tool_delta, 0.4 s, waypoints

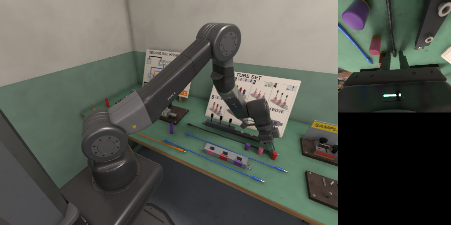R 466 543 500, 41 88 -25, 53 0 85, 22. Base. Camera 562, -1 54 84, 100 2 0

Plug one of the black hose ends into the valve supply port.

R502500504500500500478 B500500500
